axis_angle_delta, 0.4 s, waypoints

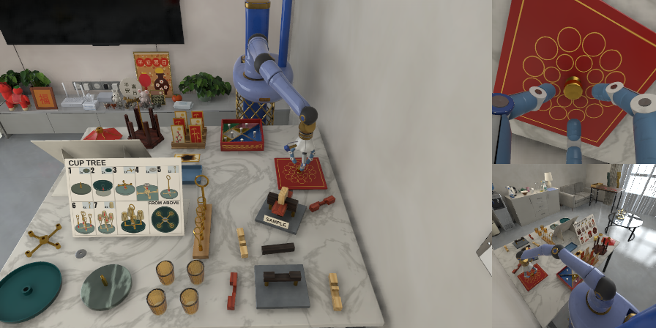R 655 189 64, 1 0 -100, -100 6 -1, 48, tips 0 -33 146, 28 16 146, -28 16 147. Base. Camera 1806 -69 1027, -77 0 -64, 0 100 0

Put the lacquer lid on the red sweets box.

position: 0.0 -0.1 -0.4; rotation: -0.01 -1.00 -0.08 0.4; thumb: 0.0 0.0 0.0; index: -0.1 0.0 0.0; middle: 0.0 0.0 0.0
